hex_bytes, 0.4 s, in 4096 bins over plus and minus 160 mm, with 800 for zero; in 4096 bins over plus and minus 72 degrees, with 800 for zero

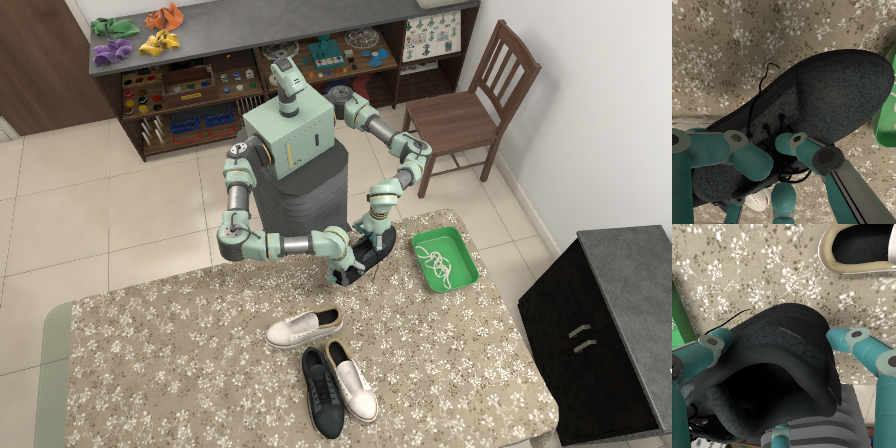R 10 1318 633, 15 98 13, -94 10 33, 90, tips 0 -57 147, 46 22 146, -47 22 147. L 104 1282 724, -9 99 -5, 74 10 66, 9, tips 0 0 146, 16 -9 109, -16 -10 109. Base. Camera 1564, -1 85 52, 100 1 0

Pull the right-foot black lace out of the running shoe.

8008008008008008007828008008008008008008008008008077A9806871802805EEE800800800800800800800800800800800800
